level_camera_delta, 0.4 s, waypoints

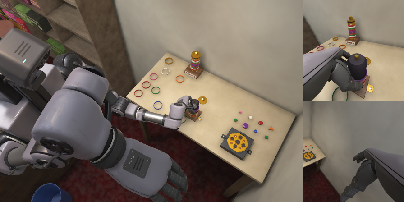R -37 458 107, 0 100 0, 94 0 -34, 96, tips 15 -12 123, 26 105 124, 5 106 125, -16 106 122, -40 102 103. L 136 1133 634, 49 87 2, 11 -4 -99, 36, tips 15 -10 124, 23 -78 125, 5 -45 62, -12 -43 56, -28 -39 51. Base. Camera 1222, -8 85 52, 100 9 0

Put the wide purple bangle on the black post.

R500500500 L500509500500500500485t502488499i499511498m500500500r500500500l500500500 B500500500
